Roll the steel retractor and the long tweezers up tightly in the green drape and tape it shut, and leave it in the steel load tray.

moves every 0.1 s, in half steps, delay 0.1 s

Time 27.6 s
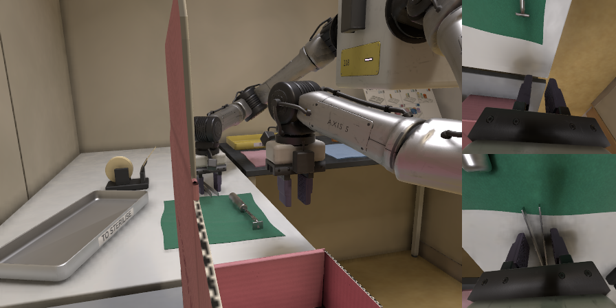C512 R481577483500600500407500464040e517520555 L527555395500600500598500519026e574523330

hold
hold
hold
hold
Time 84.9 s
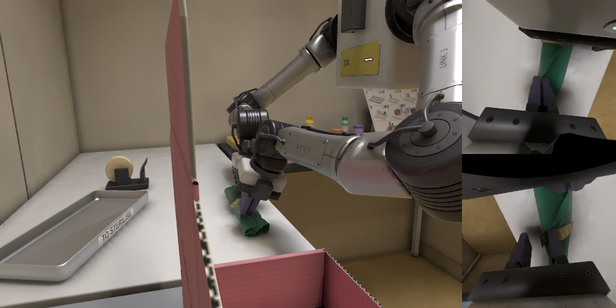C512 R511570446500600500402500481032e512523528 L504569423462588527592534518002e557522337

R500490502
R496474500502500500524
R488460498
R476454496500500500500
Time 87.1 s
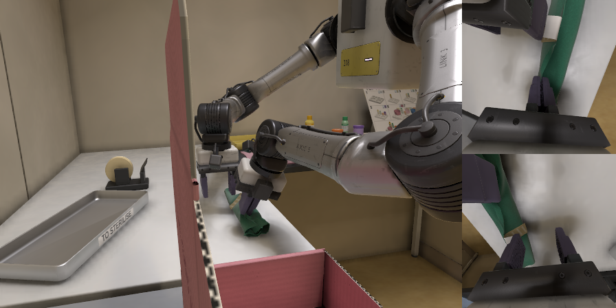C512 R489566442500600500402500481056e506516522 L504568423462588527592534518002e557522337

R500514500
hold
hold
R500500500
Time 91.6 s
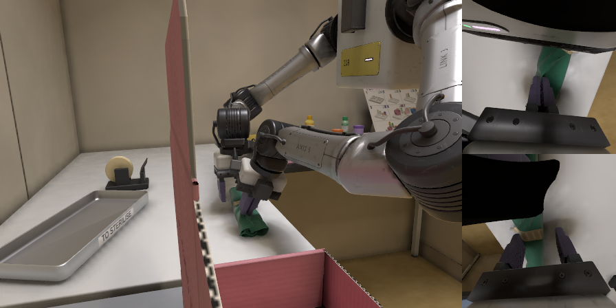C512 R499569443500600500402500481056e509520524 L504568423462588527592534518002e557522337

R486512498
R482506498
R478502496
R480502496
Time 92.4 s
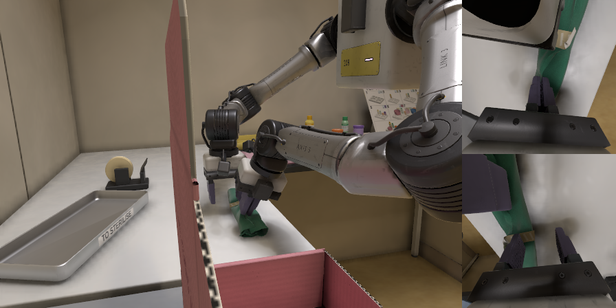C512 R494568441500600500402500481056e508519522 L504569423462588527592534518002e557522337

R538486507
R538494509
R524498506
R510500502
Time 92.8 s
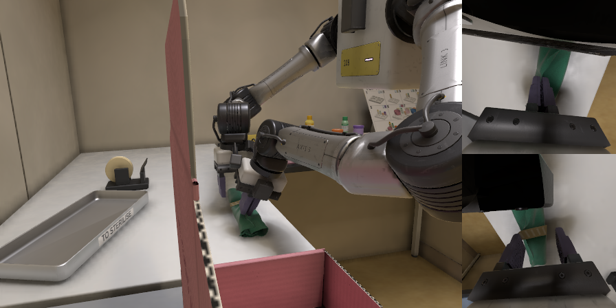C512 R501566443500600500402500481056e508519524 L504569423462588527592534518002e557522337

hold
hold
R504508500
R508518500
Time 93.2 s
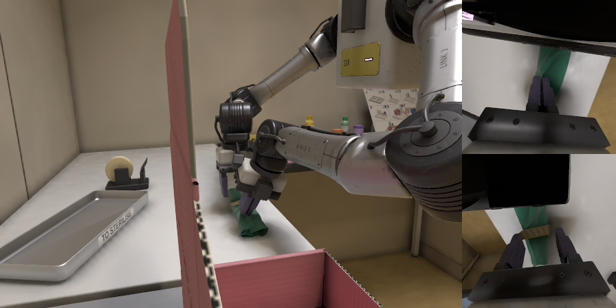C512 R501566443500600500402500481056e509519524 L504568423462588527592534518002e557522337

R510524502
R506526502
R502526500
R502526500
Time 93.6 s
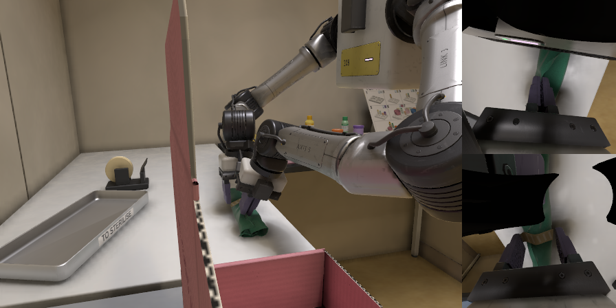C512 R503571443500600500402500481056e510521525 L504569423462588527592534518002e557522337

R502526500
R500524500
R500516500
hold
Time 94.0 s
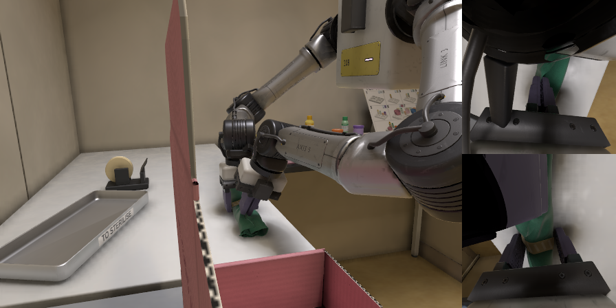C512 R503576443500600500402500481056e511523524 L504569423462588527592534518002e557522337

R500500500
R500498500500500500486
hold
R500500500
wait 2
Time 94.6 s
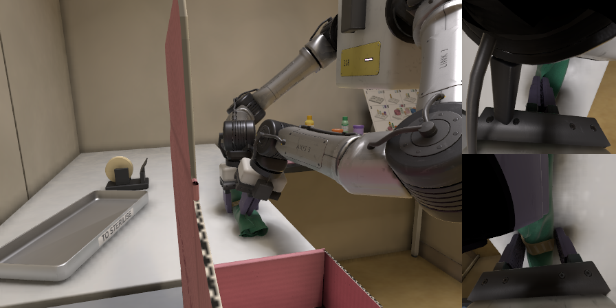C512 R503576443500600500402500481053e512524524 L504569423462588527592534518002e557522337

hold
hold
R498500500
hold
hold
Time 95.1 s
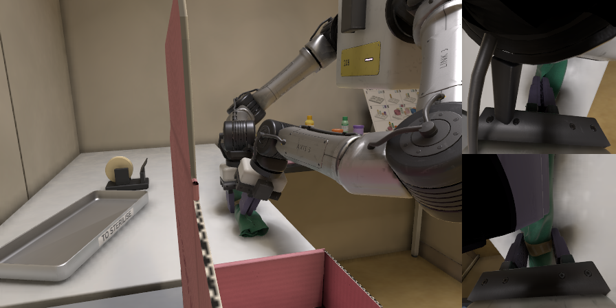C512 R503576443500600500402500481042e512524524 L504569423462588527592534518002e557522337

R498500500500500500514
hold
hold
hold
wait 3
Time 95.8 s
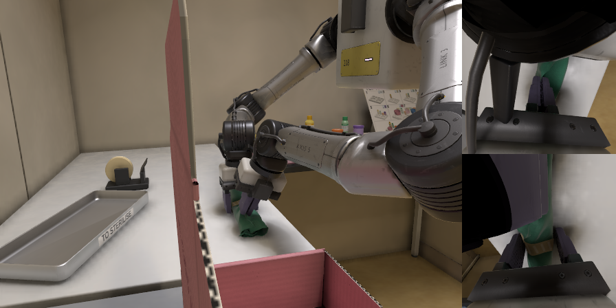C512 R503576443500600500402500481056e512524524 L504568423462588527592534518002e557522337

hold
hold
R500500500500500500524
hold
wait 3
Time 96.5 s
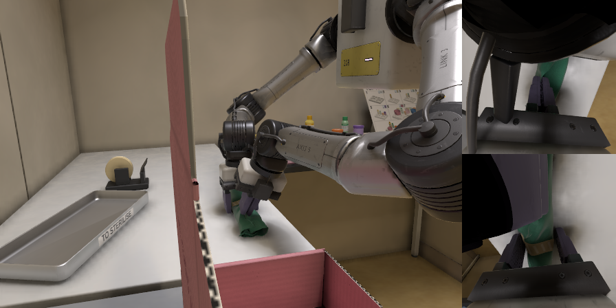C512 R503576443500600500402500481060e512524524 L504569423462588527592534518002e557522337

hold
hold
hold
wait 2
R500480500 L500500500500500500511
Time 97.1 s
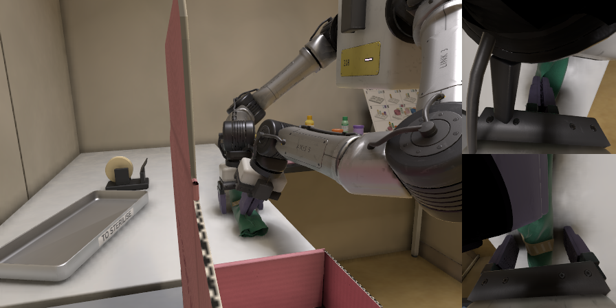C512 R503576443500600500402500481080e512524524 L504568423462588527592534518002e557522337

R500460502
R498438508
R498434522
R489452556e487470556
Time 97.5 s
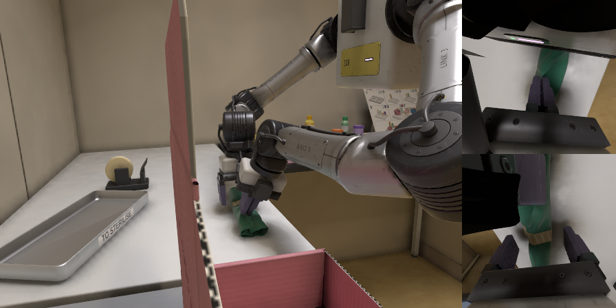C512 R503569444500600500402500481080e510521525 L504569423462588527592534518004e557522337

R485480590 L502500502
R481498608 L516500504
R483504604 L528498504
R487504580 L530490498494498494500
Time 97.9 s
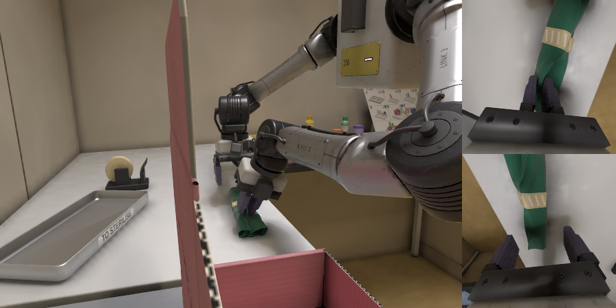C512 R500563459500600500402500481080e509516540 L505568424462588528592534518013e557522337

R489504554 L522482492488496488500
R492502528 L510474484482494480500
L504472476480494476540
L502478464480494472540
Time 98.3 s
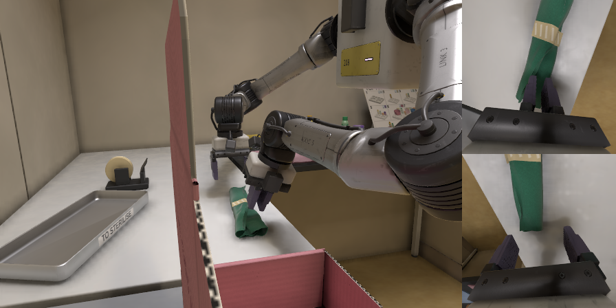C512 R498563472500600500402500481080e512514552 L510565422468593520594528518013e555521337

L501490454480496470540
L499500448480496470540
L499504450484498472540
L499504458488498478540
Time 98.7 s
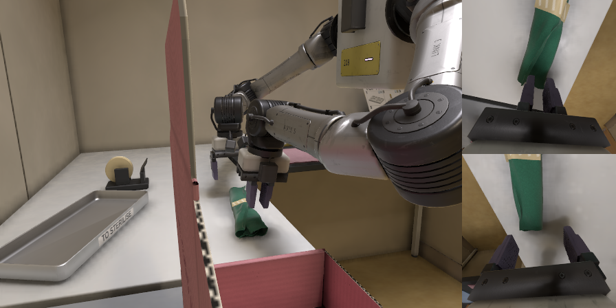C512 R498563472500600500402500481080e512514552 L511563414488599506598511519023e551517336

L498504470492500484540
L498502484496500492539
hold
hold
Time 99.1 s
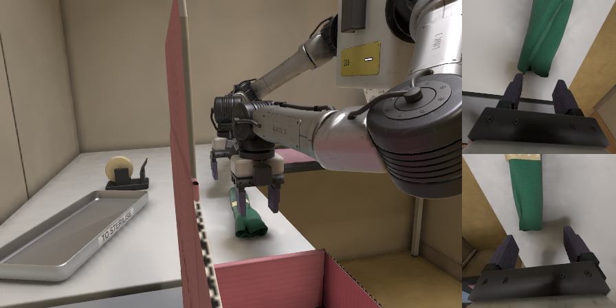C512 R498563472500600500402500481080e512514552 L510563407500600501598500519059e550514335

hold
hold
hold
R512504504500504500490 L492518500498504500506
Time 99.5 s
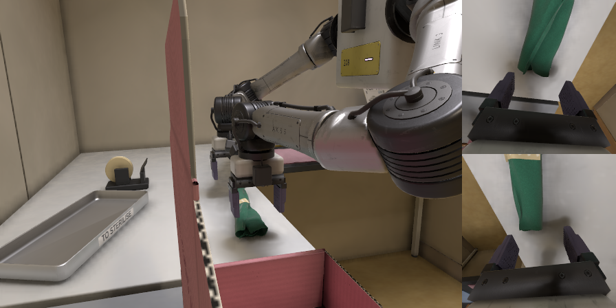C512 R498563472500600500402500481080e512514552 L510563407500600500598500519080e550514335

R522512506500508500500 L486536500498506500500
R522530506 L486546500500506500500
R514542502500504500500 L490548500
R506544500 L494546498500502500500
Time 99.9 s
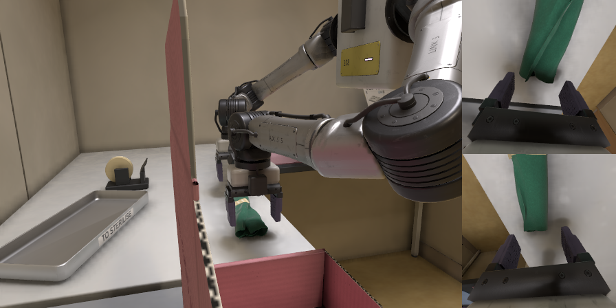C512 R501566473500600500401500485070e514516553 L508569407500600500599500516080e549516337

R502540500 L498540500
R500536500 L500524502
R500530500500500500460 L500508500500500502460
R498518500500500500460 L504500500500500502460
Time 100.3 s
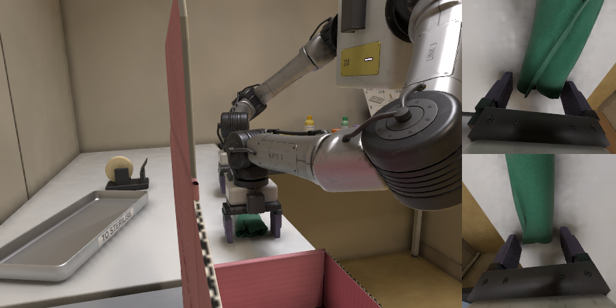C512 R502575473500600500401500485070e516520553 L507577407500600500599500515086e550519338

R496506500500500500460 L506500500500500500460
R496500498500500500460 L508500500
R494498500500500500460 L506498500500500500460
R494498500500500500460 L506498502500500500460
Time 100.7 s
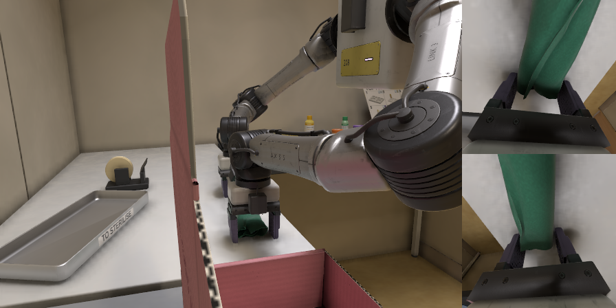C512 R501577473500600500401500485050e517521552 L508577407500600500599500515067e551519338

R494498500500500500490 L508498502500500500460
R496498500500500500490 L506500500500500500490
R498500500500500500490 L502500498500500500490
R500500500500500500490 L500500500500500500490
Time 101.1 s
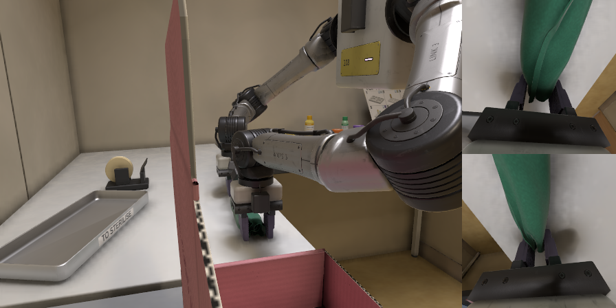C512 R500577473500600500401500485023e516520552 L510577407500600500599500515034e551519338

R500500500500500500490 L500500500500500500490
R500500500500500500490 L500500500500500500490
R500500500500500500490 L500500500500500500490
R500500500500500500494 L500500500500500500490
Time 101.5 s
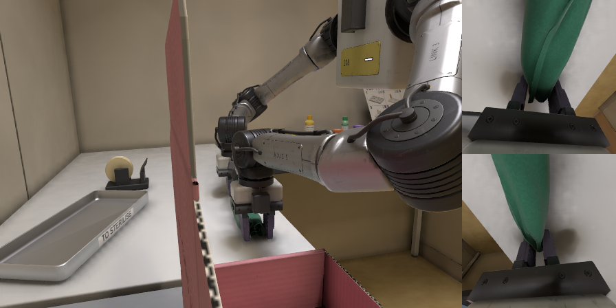C512 R500577473500600500401500485013e516520552 L510577407500600500599500515032e551519338

R500500500500500500494 L500500500500500500490
R500500500500500500490 L500500500500500500492
R500500500500500500494 L500500500500500500490
R500500500500500500495 L500500500500500500490
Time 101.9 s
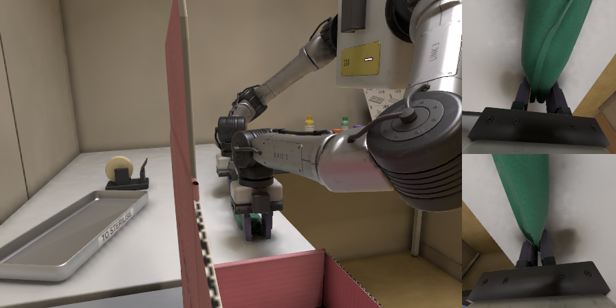C512 R500577473500600500401500485010e516520552 L510577407500600500599500515028e551519338

R500500500500500500495 L500500500500500500490
R500500500500500500495 L500500500500500500495
hold
L500500500500500500495
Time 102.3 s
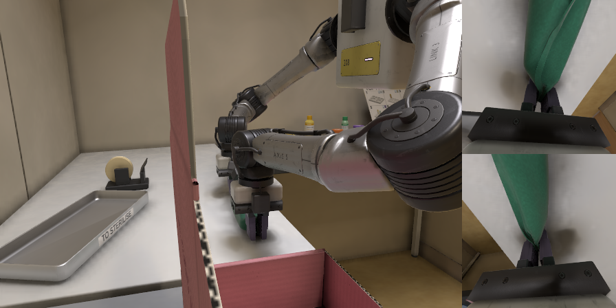C512 R500577473500600500401500485007e516520552 L510577407500600500599500515011e551519338

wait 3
L500500500500500500490
hold
hold
R498484502 L498484500
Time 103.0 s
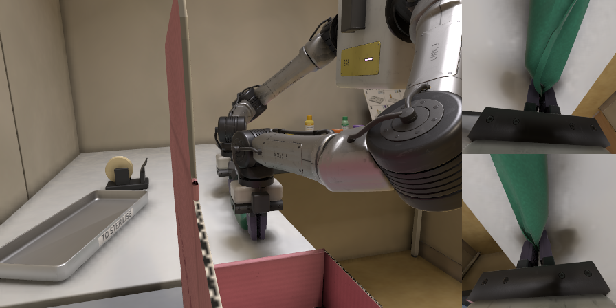C512 R500577473500600500401500485007e516520552 L510577407500600500599500515005e551519338

R494464502 L494464500
R486442500 L486442500
R478430498 L476432498e474468494
R462432493500502504500 L454434491500504504500
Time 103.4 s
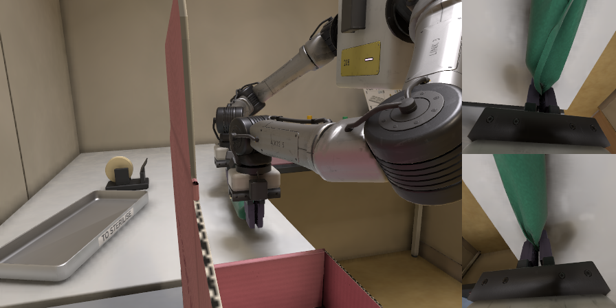C512 R498568473500600500401500485007e515518553 L508568407500600500599500515005e550517337

R446442487500506510500 L432446485500506508500
R430462481500508514500 L410466479500508512500
R420480477500510516500 L396484475500510516500
R414492475500512516500 L388494472500512518500
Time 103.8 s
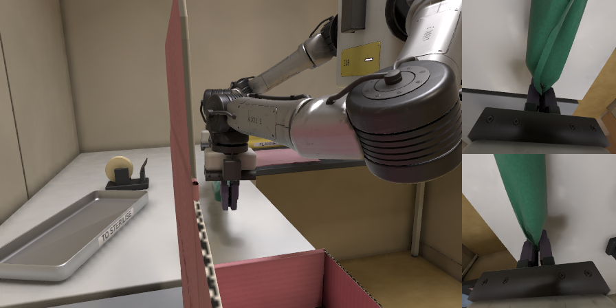C512 R486558470493600500401493490007e510512550 L493559404494600500599506511005e544511337

R414496473500512518500e477482460 L388498470500512520500
R414498473500510518500 L388500470500512520500
R412498473500510518500 L386498470500510518500
R412500473500512518500 L386498472500510518500
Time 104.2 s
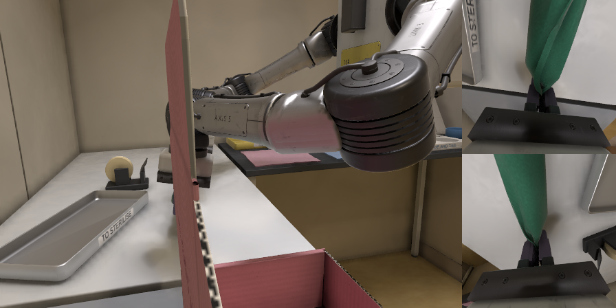C512 R469557464482598501402482497006e505509542 L470559398481598501598519502005e538508340

R412498473500512518500 L386496472500512520500
R414498473500510518490 L388498472500512520500
R414498473500510518500 L388496472500510518500
R414500473500512518500 L388496472500510518500
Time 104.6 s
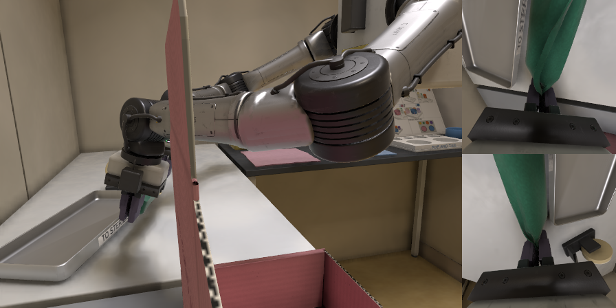C512 R451557458470595503405470505006e502507531 L447558392470595503595530495005e531507346

R414500473500512518500 L390496475500512518500
R420508477500508516500 L398504479500510516500
R430516483500506514500 L412512485500506514500
R446524493 L436522493498504510500
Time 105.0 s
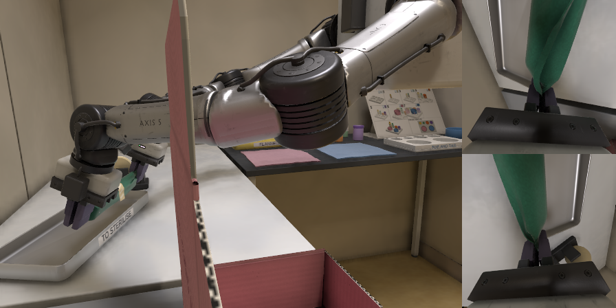C512 R435558453461592505409460512005e500505518 L426558387461592506591540488005e522505357

R462526501500502504500 L460526499
R480518504 L480520502
hold
L500500498500500500500
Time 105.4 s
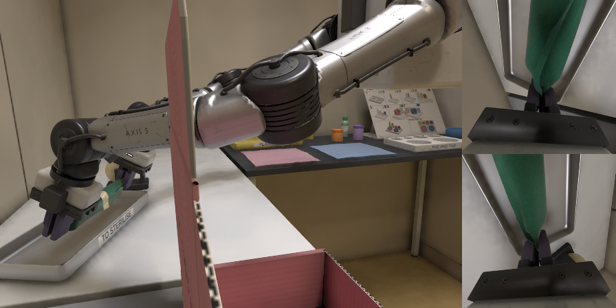C512 R428562453459591506410458513005e501505509 L418562387458591506590542487005e516505367

hold
L500500500
hold
R500506500 L498504500
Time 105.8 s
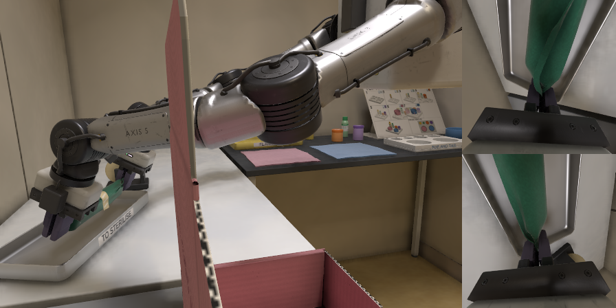C512 R428562452458591506410458513005e501505509 L419562387458591506590542487005e516505367

R498520498 L498520496
R498534496 L500534496
R498540498 L502540498
R500538500 L500538498
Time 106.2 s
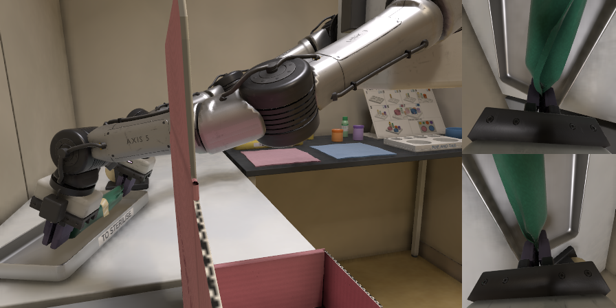C512 R427567452459591506410458513005e502506507 L418567386458591506590542487005e516507369

R498534500 L498536500
R498528500500500500513 L498528500500498502513
R500516500 L500516500
L500506498500500500500
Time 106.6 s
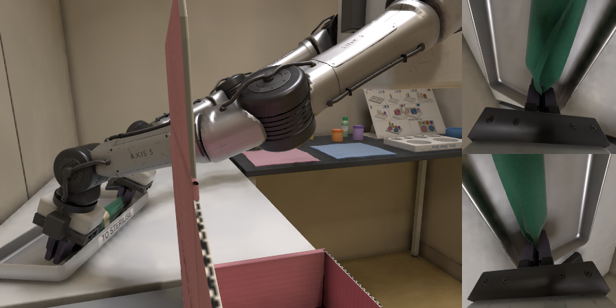C512 R427574452459591506410458513005e504509503 L418574387458590506590543488005e516509373

hold
hold
hold
hold
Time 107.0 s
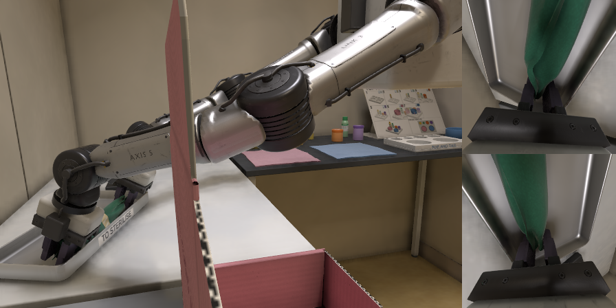C512 R427574452458591506410458513018e504509503 L418574386458590506590543488018e516509373

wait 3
R502502498
hold
R504502498
hold
hold
R502502500500500500500
hold
R502502500500500500508 L504500500500500500508
R504492500 L506490500
